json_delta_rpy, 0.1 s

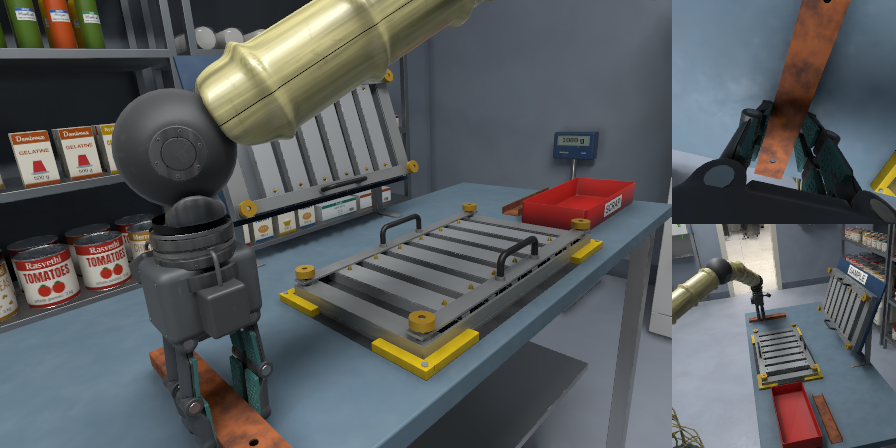R 838 280 38, 1 0 -100, -35 -94 0, 39. Base. Camera 577 499 295, 48 -83 -29, -87 -48 -8

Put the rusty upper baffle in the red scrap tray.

{"arm": {"position": {"x": -2.8, "y": -7.2, "z": 7.4}, "rotation": {"roll": 0.0, "pitch": 0.0, "yaw": -1.0}, "grip": 0.26}}
